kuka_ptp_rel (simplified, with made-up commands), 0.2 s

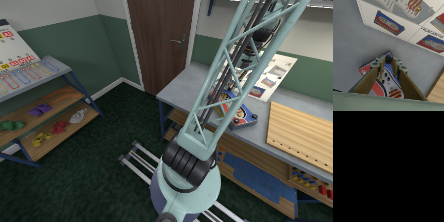R joints 92 25 117 0 38 -15, 4 -637 87, 0 0 -100, -98 -21 0, 26. Torso joints 21. Base. Camera 23 147 595, 36 -52 -77, -83 -56 0

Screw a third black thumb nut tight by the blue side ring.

PTP_REL {A1 0.00, A2 -0.02, A3 0.06, A4 0.01, A5 -0.11, A6 17.49}
GRIP(0.0)
